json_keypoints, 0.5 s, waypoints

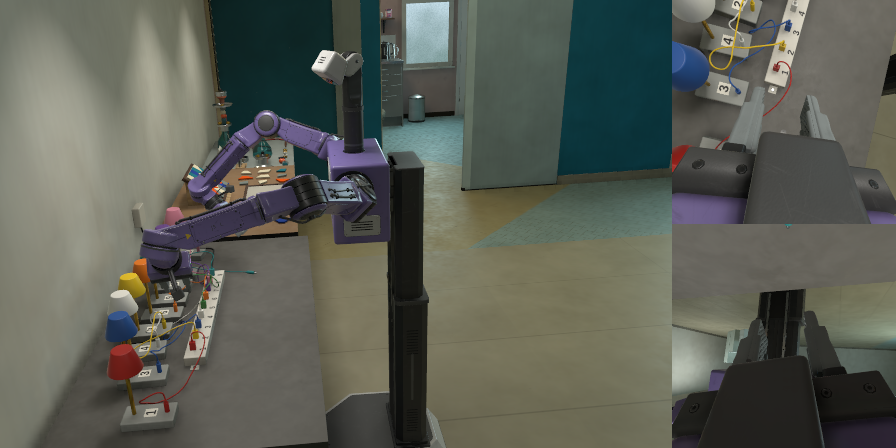R 453 -203 986, -66 26 -71, -16 -96 -21, 41. L 527 468 1116, 6 -64 -77, -99 -16 5, 40. Base. Camera 172 1787 1757, -3 -93 -36, -100 5 -4
{"right": {"points": [531.2, -234.5, 1070.8, 457.4, -173.8, 992.2, 447.6, -232.1, 979.5]}, "left": {"points": [519.9, 545.1, 1208.4, 498.0, 463.7, 1118.0, 556.9, 473.1, 1115.0]}, "base": [0.0, 0.0, 0.000]}

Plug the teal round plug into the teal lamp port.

{"right": {"points": [542.8, -223.6, 953.3, 459.5, -163.4, 884.4, 440.2, -220.8, 884.1]}, "left": {"points": [519.9, 545.0, 1208.4, 498.0, 463.4, 1118.0, 556.9, 472.8, 1115.0]}, "base": [-0.1, 0.0, 0.000]}
